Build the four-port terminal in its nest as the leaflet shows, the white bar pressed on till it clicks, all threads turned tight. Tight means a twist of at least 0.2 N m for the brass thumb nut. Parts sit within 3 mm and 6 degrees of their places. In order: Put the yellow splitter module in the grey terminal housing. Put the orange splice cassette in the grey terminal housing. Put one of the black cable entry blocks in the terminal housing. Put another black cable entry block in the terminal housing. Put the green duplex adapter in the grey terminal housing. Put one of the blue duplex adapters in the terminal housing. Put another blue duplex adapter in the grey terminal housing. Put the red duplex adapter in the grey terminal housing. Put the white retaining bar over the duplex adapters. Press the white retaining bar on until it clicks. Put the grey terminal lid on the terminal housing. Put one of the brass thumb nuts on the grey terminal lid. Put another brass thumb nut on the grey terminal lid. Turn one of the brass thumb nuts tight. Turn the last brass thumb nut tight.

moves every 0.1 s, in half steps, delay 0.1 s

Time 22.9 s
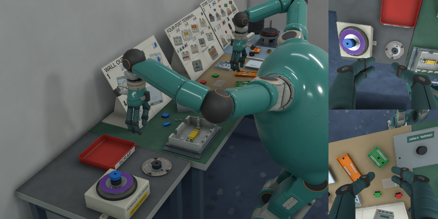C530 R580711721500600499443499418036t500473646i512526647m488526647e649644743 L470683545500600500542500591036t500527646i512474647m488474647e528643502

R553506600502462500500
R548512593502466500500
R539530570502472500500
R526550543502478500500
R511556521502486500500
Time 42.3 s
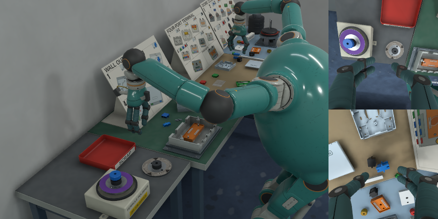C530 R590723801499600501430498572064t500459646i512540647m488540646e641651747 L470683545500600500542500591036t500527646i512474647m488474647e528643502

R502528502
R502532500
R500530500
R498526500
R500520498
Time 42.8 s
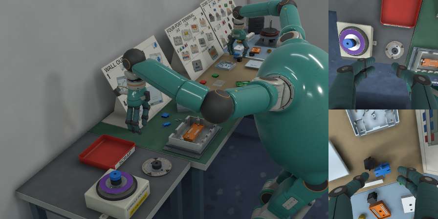C530 R590730802500600500430500572064t500459646i512540646m488540646e638653748 L470683545500600500542500591036t500527646i512474647m488474647e528643502

R498512498
R494504497
R491502495
R489500495
R487500496
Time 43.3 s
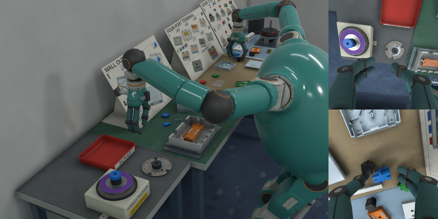C530 R589733801500600500430500572064t500459646i512540646m488540646e637654748 L470683545500600500542500591036t500527646i512474647m488474647e528643502

R487500496
R487500494e490496501
R487500494
R487500494
R489502495
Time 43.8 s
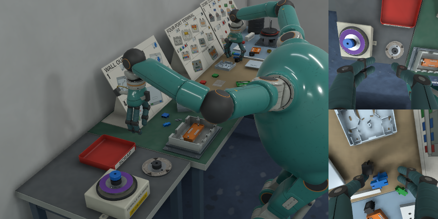C530 R585732799500600500430500572064t500459646i512540646m488540646e636654748 L470683545500600500542500591036t500527646i512474647m488474647e528643502

R487500496
R489500495
R491500495
R496500497
R501500496
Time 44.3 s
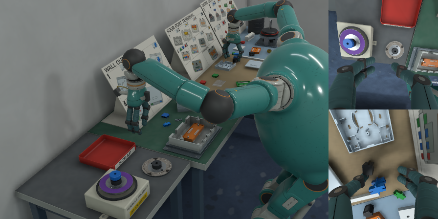C530 R582733798500600500430500572064t500459646i512540646m488540646e634654749 L470683545500600500542500591036t500527646i512474647m488474647e528643502

R507498495
R511496491
R508496487
R502498484
R496498482
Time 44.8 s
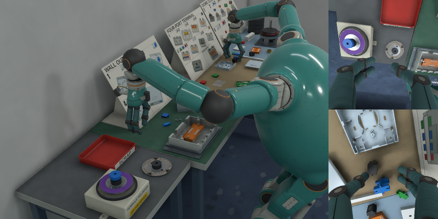C530 R584732796500600500430500572064t500459646i512540646m488540646e637653748 L470683545500600500542500591036t500527646i512474647m488474647e528643502

R490498481
R488500483
R491500491
R496500497
hold
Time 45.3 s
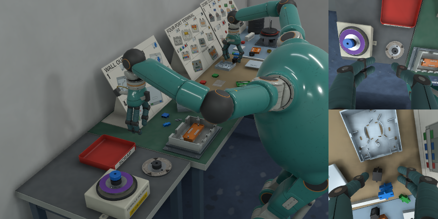C530 R582732792500600500430500572064t500459646i512540646m488540646e638652748 L470683545500600500542500591036t500527646i512474647m488474647e528643502

hold
R502500498500504500500t500504500i500496500m500496500
R505500495500508500500t500512500i500488500m500488500
R505500495500508500500t500512500
R505500495500508500500t500512500i500488500m500488500
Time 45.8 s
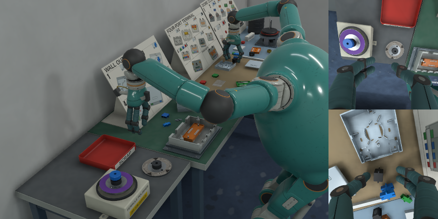C530 R582732791500600500433500574052t500465646i512534647m488534647e638652748 L470683545500600500542500591036t500527646i512474647m488474647e528643502

R505500495500510500500t500503500i500498500m500498500
R507500495500510500500t500506498i500496499m500496499
R505500495500508500500t500501500i500499500m500499500
R505500495500508500500t500504499i500497500m500497500
Rt500502501
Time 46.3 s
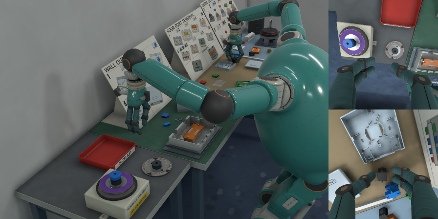C530 R584732790500600500439500580035t500474645i512526646m488526646e640651747 L470683545500600500542500591036t500527646i512474647m488474647e528643502

Rt500502500i500499500m500499500
Rt500505499i500496499m500496499
Rt500501500i500499500m500499500
Rt500502500i500497500m500497500
Rt500503501i500496501m500496501
hold
Rt500504500i500495500m500496500
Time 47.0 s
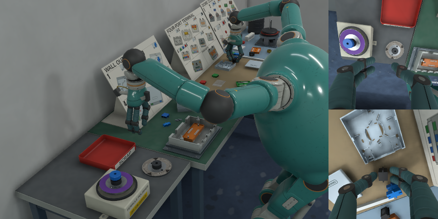C530 R584732789500600500440500580025t500479645i512522647m488522647e641651747 L470683545500600500542500591036t500527646i512474647m488474647e528643502

Rt500504500i500495500m500495500
Rt500503499i500497499m500497499
Rt500506498i500496499m500495499
Rt500509497i500494498m500494498
R500496500i500494498
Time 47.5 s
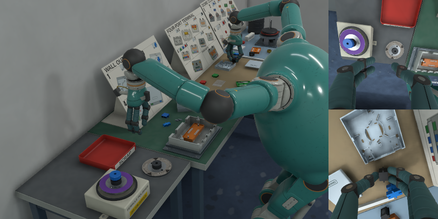C530 R584732789500600500440500580016t500484645i512517646m488517646e641651747 L470683545500600500542500591036t500527646i512474647m488474647e528643502

R500476500i500493498m500494498
R500454500m500493498
R499434496
R492424487
R478434456498496500500
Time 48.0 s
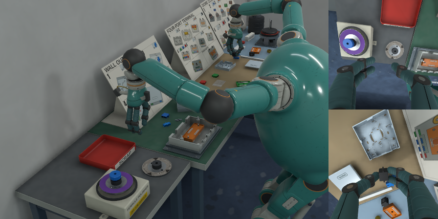C530 R584720789500600500440500580016t500484645i512517646m488517646e643649746 L470683545500600500542500591036t500527646i512474647m488474647e528643502

R464454424498494500500
R455476401500492500500
R450492389500492500500
R447498386498492500500
R447500388498492500500
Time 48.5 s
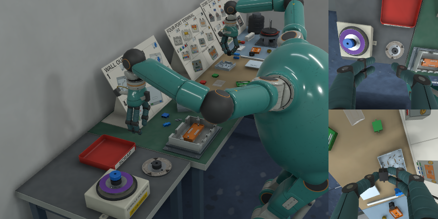C530 R573712765500600501435500576016t500484645i512517646m488517646e645646745 L470683545500600500542500591036t500527646i512474647m488474647e528643502

R447500386498492500500
R449500386498494500500e451502508
R447500386498494500500e440498508
R447500388500492500500
R449500387500492500500
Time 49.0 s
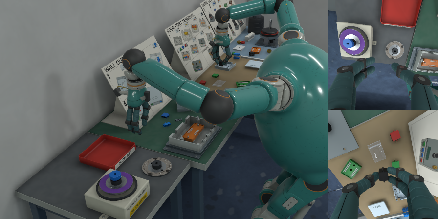C530 R558712733500600500430500572015t500484645i512517646m488517646e633647747 L470683545500600500542500591036t500527646i512474647m488474647e528643502

R449500386498492500500
R447500386498492500500
R447500386498492500500
R449500386498492500500e394500475
R449500387498492500500
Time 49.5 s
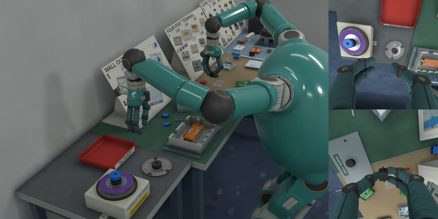C530 R544712702501600500425500566015t500484645i512517646m488517646e607649746 L470683545500600500542500591036t500527646i512474647m488474647e528643502

R447500388498492500500
R449500387500492500500
R449500387500494502500e399496434
R447500386498494502500
R447500386498492500500
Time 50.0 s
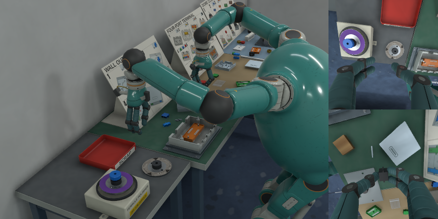C530 R528712668501600500420500560015t500484645i512517646m488517646e572649728 L470683545500600500542500591036t500527646i512474647m488474647e528643502

R449500387500492500500
R449500387500492502500
R449500387498492502500e437498399
R449500387498492502500
R449500387500492502500
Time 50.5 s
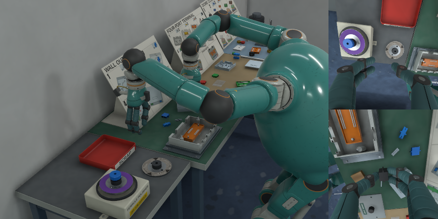C530 R516711640501600500416501555015t500484645i512517646m488517646e555650706 L470683545500600500542500591036t500527646i512474647m488474647e528643502

R450502391500492502500
R450500395500492502500
R456500407500494502500
R464502420498496502500
R470510435498496502500e498508422
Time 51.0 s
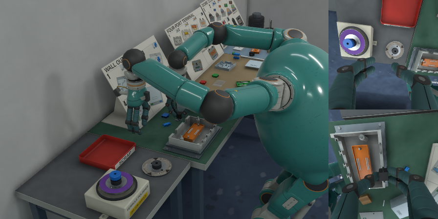C530 R503712611501600501413501549015t500484645i512517646m488517646e545653674 L470683545500600500542500591036t500527646i512474647m488474647e528643502

R476520451500496502500
R484526468500496502500
R492528483
R495522495
R498514498
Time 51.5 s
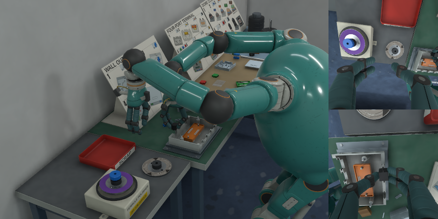C530 R498718601501600500411501546015t500484645i512517646m488517646e545657658 L470683545500600500542500591036t500527646i512474647m488474647e528643502

hold
hold
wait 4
R500498502
hold
hold
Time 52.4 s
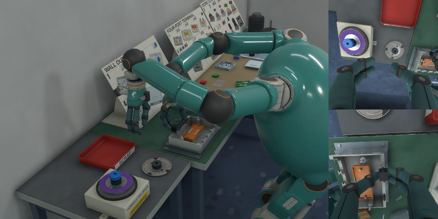C530 R498719601501600500412500547015t500484645i512517646m488517646e545658659 L470683545500600500542500591036t500527646i512474647m488474647e528643502

hold
R499502496500502500500
R499504494500508500500
R501506496500510500500
R502508500
R500508502
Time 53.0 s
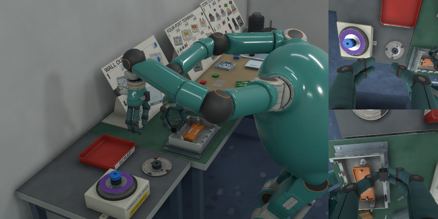C530 R498719601501600500414500551015t500484645i512517646m488517646e545658658 L470683545500600500542500591036t500527646i512474647m488474647e528643502

R500506502
R500506502
R500510500500498498500
R500510500500496498500
R500510498500496500500
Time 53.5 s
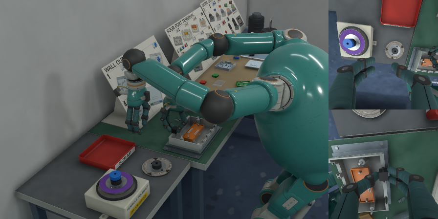C530 R498722601501600500414501551016t500484645i512517646m488517646e545660658 L470683545500600500542500591036t500527646i512474647m488474647e528643502

R500510498500496502500
R500510500500496500500
R500510500
R500510500500498500500
R500510500
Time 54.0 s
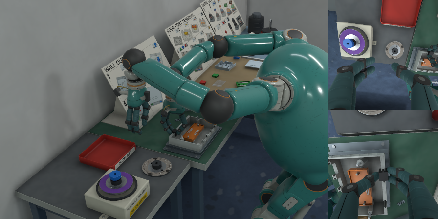C530 R498724601501600500412501548016t500484645i512517646m488517646e545661658 L470683545500600500542500591036t500527646i512474647m488474647e528643502

R500510500
R500508500
hold
hold
R500500500
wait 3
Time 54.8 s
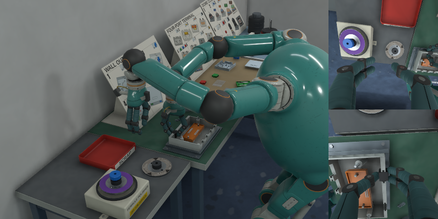C530 R498726601501600500412501547015t500484645i512516646m488517646e545662658 L470683545500600500542500591036t500527646i512474647m488474647e528643502

R500500500
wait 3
Rt500505498i500496499m500496499
Rt500502500i500499500m500499500
Rt500499500i500501500m500501500
Rt500498500i500502500m500502500
Rt500497500i500504500m500504500
Rt500496500
hold
Rt500497500
R500496500
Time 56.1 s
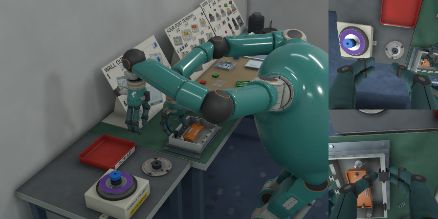C530 R498726601501600500412501547025t500479646i512521647m488521647e545662658 L470683545500600500542500591036t500527646i512474647m488474647e528643502

R500478500
R502458502
R508442515500504500500
R518438534500508500500
R534456564500514500500
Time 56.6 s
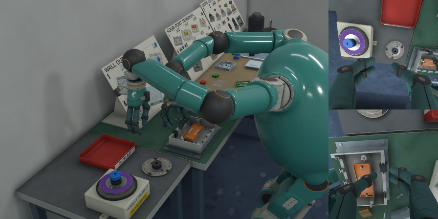C530 R500716603501600500413500549026t500478646i512521647m488521647e545658660 L470683545500600500542500591036t500527646i512474647m488474647e528643502

R548480591498518498500e507474618
R556494604498520498500
R558500608500520498500
R560502607500520498500
R560502609500522498500e547492615
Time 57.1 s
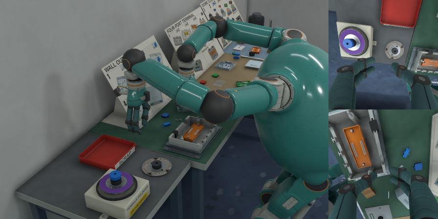C530 R513711629500600499422500563026t500478646i512521647m488521647e548651691 L470683545500600500542500591036t500527646i512474647m488474647e528643502

R558502610501522496500e556488608
R558500610501522496500
R560500609500520498500
R560502607500520498500
R558502608502522498500
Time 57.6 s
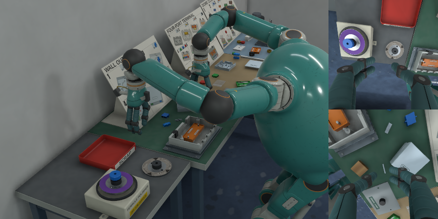C530 R530711659500600499436501577026t500478646i512521647m488521647e565650721 L470683545500600500542500591036t500527646i512474647m488474647e528643502

R556500608502520498500
R558500608500520498500e608492569
R558500610500520500500
R558500608500520500500
R558500608500522498500
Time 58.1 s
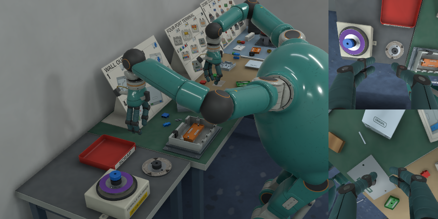C530 R548712691500600499455501589026t500478646i512521647m488521647e601649744 L470683545500600500542500591036t500527646i512474647m488474647e528643502

R558500608502522498500
R558500608502520498500
R558500608502520500500
R558500610502520500500
R558500610500520500500
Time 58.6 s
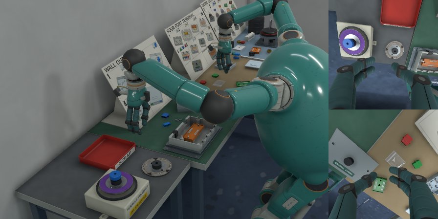C530 R564712721500600499473501596026t500478646i512521647m488521647e633647747 L470683545500600500542500591036t500527646i512474647m488474647e528643502

R558500608500520498500
R558500608502522498500
R558500608502522500500
R558500608502520500500
R558500610502520500500e538500485
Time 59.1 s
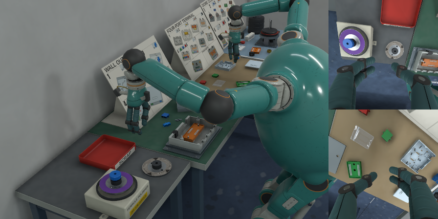C530 R578711748500600499491501600026t500478646i512521647m488521647e650644743 L470683545500600500542500591036t500527646i512474647m488474647e528643502

R558500610502520500500
R558500608502520500500
R560502607502522498500
R558500608502522500500
R558500608502520500500
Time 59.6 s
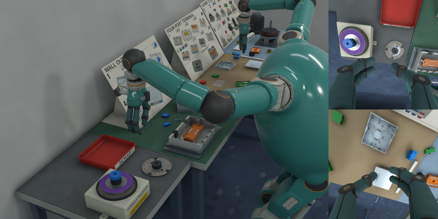C530 R595711778500600499511501599026t500478646i512521647m488521647e657644740 L470683545500600500542500591036t500527646i512474647m488474647e528643502

R556500604502520500500
R553502598502518498500
R548508589502516498500
R539522570502514500500
R529538551502512500500
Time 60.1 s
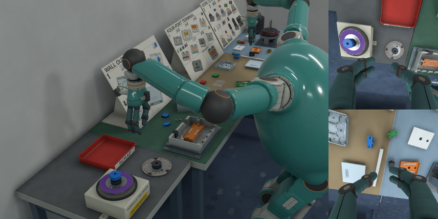C530 R609713804500600499528501596027t500478646i512521647m488521647e651646743 L470683545500600500542500591036t500527646i512474647m488474647e528643502

R516546530502508500500
R505544511
R500534502
R500524500
R500512500
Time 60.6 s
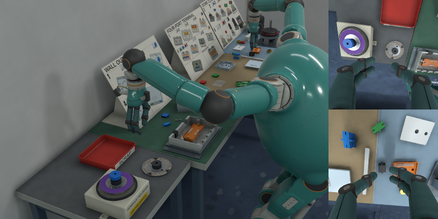C530 R612723810500600500533500594027t500478646i512521647m488521647e646650745 L470683545500600500542500591036t500527646i512474647m488474647e528643502

hold
hold
R498510498
R496520497500498500500
R496526499
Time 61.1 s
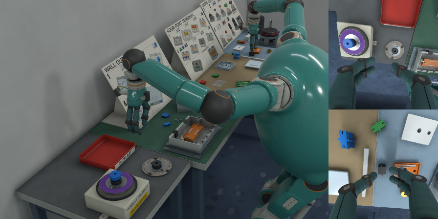C530 R612726810500600500533500595027t500478646i512521647m488521647e645650746 L470683545500600500542500591036t500527646i512474647m488474647e528643502

R498526498
R498520500
R500514500
R500508500
hold
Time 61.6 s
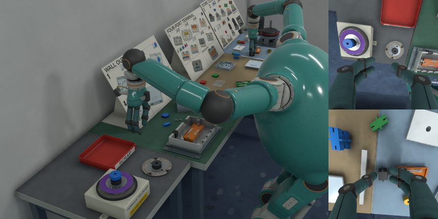C530 R611731810500600500532500595027t500478646i512521647m488521647e644652746 L470683545500600500542500591036t500527646i512474647m488474647e528643502

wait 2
Rt500505500i500495500m500495500
hold
Rt500505500i500495500m500495500
Rt500503499i500497499m500498499
Rt500506498i500495499m500496499
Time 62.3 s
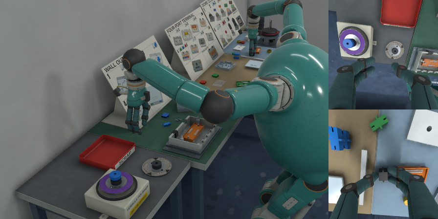C530 R611731810500600500532500595018t500482646i512517647m488517647e644652746 L470683545500600500542500591036t500527646i512474647m488474647e528643502

Rt500509497i500493498m500494498
R500488500
R500466500i500493498m500493498
R500444498t500508497
R498430496500498500500
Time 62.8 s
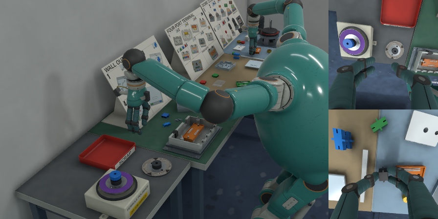C530 R611728810500600500532500595016t500484645i512516647m488516646e645651746 L470683545500600500542500591036t500527646i512474647m488474647e528643502

R485430478500492500500
R469442444498484500500
R455462417498480500500
R447484402500478500500
R442496394500478500500t500507497m500494498e530496486
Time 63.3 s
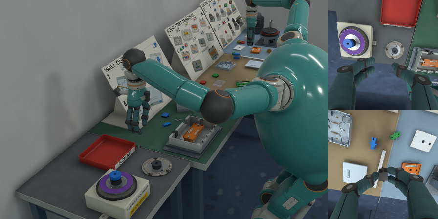C530 R605712798500600500522500598016t500484645i512516647m488516646e653645742 L470683545500600500542500591036t500527646i512474647m488474647e528643502

R440500393498478500500i500494498
R440500393498478500500t500507498
R442502392498478500500
R440502391498478500500t500508497i500493497
R440500393498476500500
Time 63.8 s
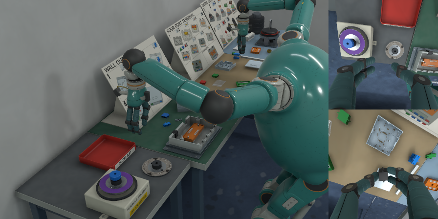C530 R589711769500600501501499600016t500483645i512516647m488516646e657644740 L470683545500600500542500591036t500527646i512474647m488474647e528643502

R442500394498476500500t500507497i500494498
R442500392496478501500
R442500392496478501500
R442500392498478500500
R442500392500478500500
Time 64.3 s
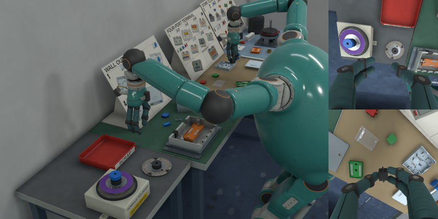C530 R573711740500600500479500598016t500483645i512516646m488516646e647645744 L470683545500600500542500591036t500527646i512474647m488474647e528643502

R440500393498478500500e409506516
R440500393498478500500
R442498392500476500500
R444500392498476500500
R442500392498478502500
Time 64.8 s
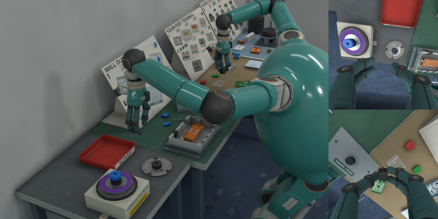C530 R557711710501600500458500591016t500483645i512516646m488516646e620647748 L470683545500600500542500591036t500527646i512474647m488474647e528644502

R440500393498478502500e379502471
R442500392500478500500e380502461
R442500394500478500500e385502450
R442502394498478500500e391502439
R444502394498478500500
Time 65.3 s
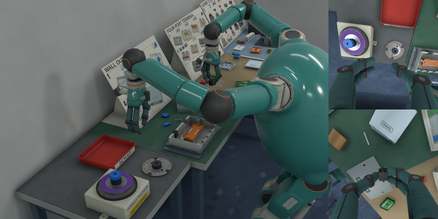C530 R539711677501600500438500579016t500483645i512516646m488516646e581649735 L470683545500600500542500591036t500527646i512474647m488474647e528643502

R442500392500476502500
R442500392500476502500
R442500392500478500500
R444500396498478500500e432502406
R447500400498478502500e444500406
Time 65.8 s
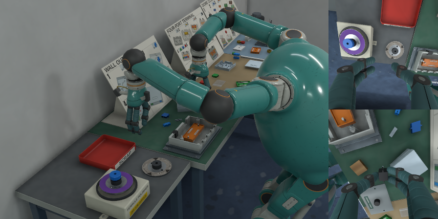C530 R525712651501600501424501565016t500483645i512516646m488516646e560650715 L470683545500600500542500591036t500527646i512474647m488474647e528643502

R450500410500480502500e454504411
R455498419500484502500e465504416
R463508432498486502500e475508433
R469514445498488502500
R479526462500490502500
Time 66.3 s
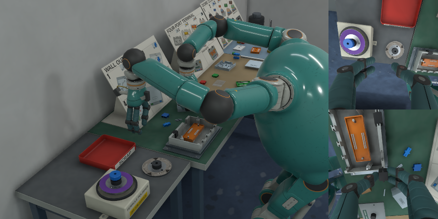C530 R512712627501600500414501551016t500483645i512516646m488516646e549651691 L470683545500600500542500591036t500527646i512474647m488474647e528643502

R487526477500492502500
R495524491
R498516498
R500508500
hold
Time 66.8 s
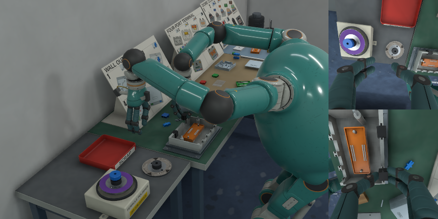C530 R508718621501600500411500546016t500483645i512516646m488516646e546655685 L470683545500600500542500591036t500527646i512474647m488474647e528643502

hold
hold
R500502498500502500500
R499504496500508500500
R499506496500508500500
R500506500
